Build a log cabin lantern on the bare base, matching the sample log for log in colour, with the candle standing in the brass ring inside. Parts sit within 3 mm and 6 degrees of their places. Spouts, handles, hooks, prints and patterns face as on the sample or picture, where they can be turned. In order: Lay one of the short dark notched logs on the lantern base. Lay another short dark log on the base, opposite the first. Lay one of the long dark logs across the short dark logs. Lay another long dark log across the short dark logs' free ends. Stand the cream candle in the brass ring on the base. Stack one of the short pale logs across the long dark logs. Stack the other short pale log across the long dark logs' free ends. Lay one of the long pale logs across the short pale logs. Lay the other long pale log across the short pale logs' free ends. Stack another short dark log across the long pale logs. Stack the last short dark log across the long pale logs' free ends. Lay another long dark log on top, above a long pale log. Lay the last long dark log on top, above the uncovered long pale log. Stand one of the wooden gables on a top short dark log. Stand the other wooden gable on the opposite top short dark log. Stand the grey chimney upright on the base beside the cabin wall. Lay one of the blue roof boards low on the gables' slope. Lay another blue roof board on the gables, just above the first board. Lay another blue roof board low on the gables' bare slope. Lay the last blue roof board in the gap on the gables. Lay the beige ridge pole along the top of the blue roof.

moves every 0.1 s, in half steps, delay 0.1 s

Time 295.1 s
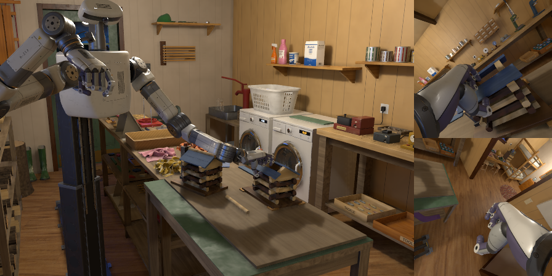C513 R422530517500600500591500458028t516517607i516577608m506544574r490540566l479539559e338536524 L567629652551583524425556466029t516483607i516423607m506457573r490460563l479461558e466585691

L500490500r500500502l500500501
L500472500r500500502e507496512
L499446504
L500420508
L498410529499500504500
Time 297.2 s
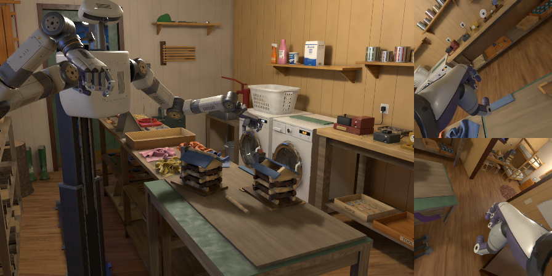C513 R422530518500600500591500458028t516517607i516577608m506544574r490540566l479539559e338536524 L559605735510599505410511457028t516483607i516423607m506456574r490460566l479461560e457573756

L495572578495498511500
L497598549496498507500
L500610521499500504500
L500618506
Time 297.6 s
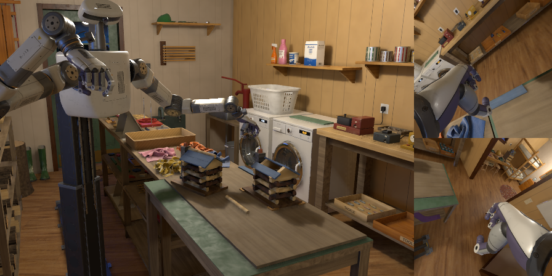C513 R422530518500600500591500458028t516517607i516577608m506544574r490540566l479539559e338536524 L558619752501600500410501456028t516483607i516423607m506456574r490460566l479461560e454572759

L501618498
L501616498
L501610498
L500592500
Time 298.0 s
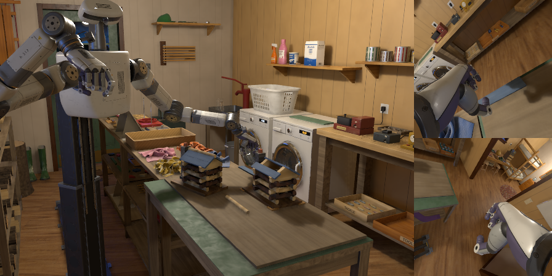C513 R422530517500600500591500458028t516517607i516577608m506544574r490540566l479539559e338536524 L558643753500600500410500457028t516483607i516423607m506456574r490460566l479461560e454579751

L500568500
L500540500
L501518498
L498506499
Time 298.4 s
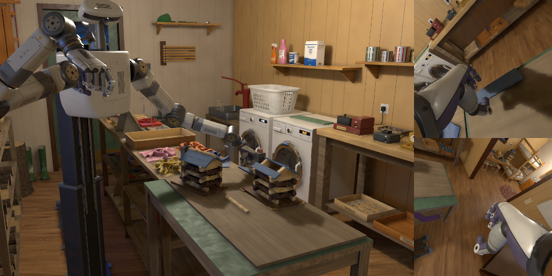C513 R422530517500600500591500458028t516517607i516577608m506544574r490540566l479539559e338536524 L558658753500600500410500457028t516483607i516423607m506456574r490460566l479461560e457582744

hold
hold
hold
hold
hold
